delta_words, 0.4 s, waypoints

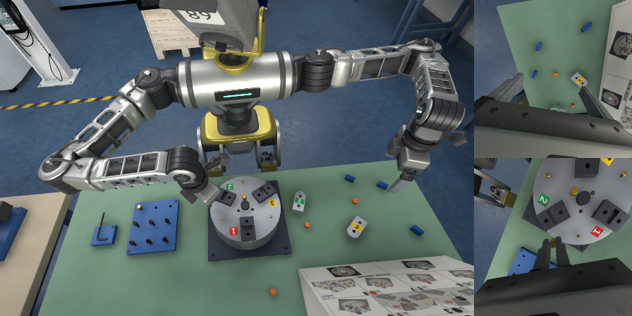R -116 609 303, 9 99 11, 74 1 -68, 12. L 392 575 356, 0 100 0, -28 0 -96, 110. Base. Camera 757, -5 81 58, 100 6 0

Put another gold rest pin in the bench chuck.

R right 73 up 2 near 13 tipnear 1 cw 12 close 12 L up 1 tipaway 0 B500500500
